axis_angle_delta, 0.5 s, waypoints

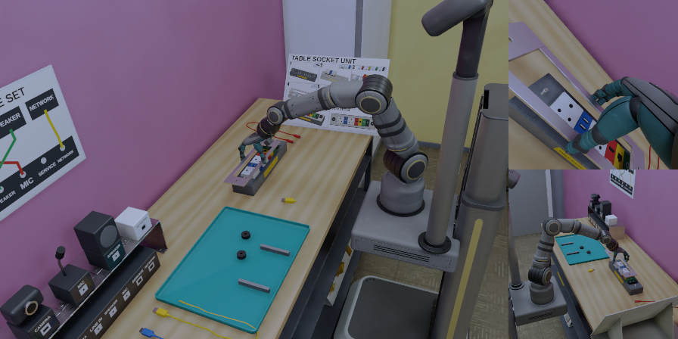R 555 48 92, 0 -1 -100, 100 -1 0, 70, tips 12 -1 106, 18 81 106, 4 82 105. Base. Camera -51 1167 900, 40 -73 -56, -90 -42 -10

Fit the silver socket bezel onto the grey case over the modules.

position: 0.6 -6.5 -1.4; rotation: 0.79 -0.03 0.61 0.8; gripper: 5.6; thumb: 0.2 3.9 -0.3; index: -0.1 -2.7 0.0; middle: 0.0 -1.0 0.0
base: 0.0 0.0 0.0
